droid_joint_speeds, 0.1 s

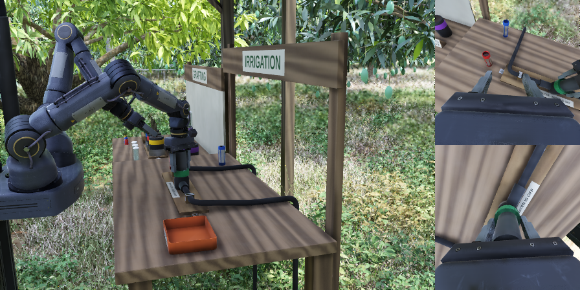R joints -14 64 22 70 -42 65 -76, 539 37 96, 0 1 -100, -82 -58 0, 57. L joints -8 13 4 139 -112 42 -54, 435 238 201, 69 26 -67, 36 -93 0, 68. Torso joints 553. Base. Camera 429 -1528 515, 16 96 -21, 99 -17 -3

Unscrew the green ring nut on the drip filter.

[0.17, 0.06, 0.33, 0.03, -0.34, 0.11, -1.98, 0.57, 0.00, 0.00, 0.00, -0.01, 0.00, 0.00, 0.00, 0.38, 0.000, 0.000, 0.000, 0.00]
